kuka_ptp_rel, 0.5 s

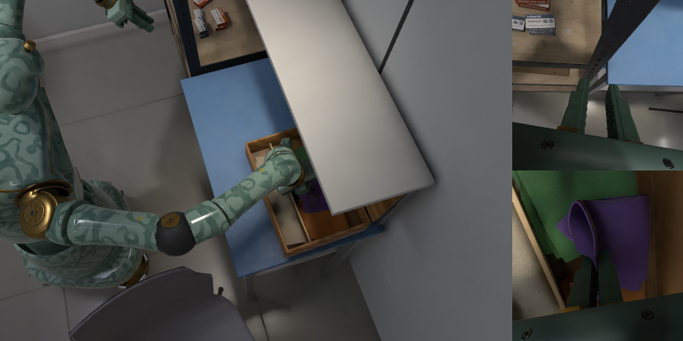R joints 129 41 -123 63 -97 67 -82, 751 -383 51, 39 -5 -92, 91 -9 40, 5. L joints 139 62 -93 127 -116 87 24, 546 208 202, 55 -24 -80, -34 -94 5, 19. Torso joints 129. Base. Camera 437 -703 1144, 18 35 -92, 89 -45 0

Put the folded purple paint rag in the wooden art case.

R: PTP_REL {A1 -0.45, A2 -0.15, A3 0.14, A4 -0.43, A5 0.26, A6 -0.05, A7 -0.27}
R: GRIP(15.6)
